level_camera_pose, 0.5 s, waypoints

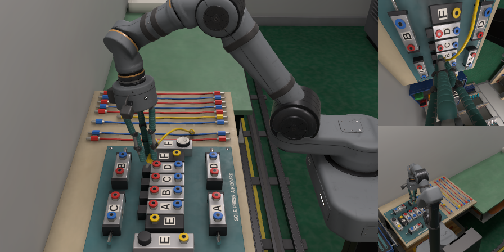R -100 721 871, 15 97 -17, 80 -1 59, 19. Base. Camera 853, 0 59 81, 100 -1 0
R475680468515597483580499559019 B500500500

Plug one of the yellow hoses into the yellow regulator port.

R492682425538587531555451568000
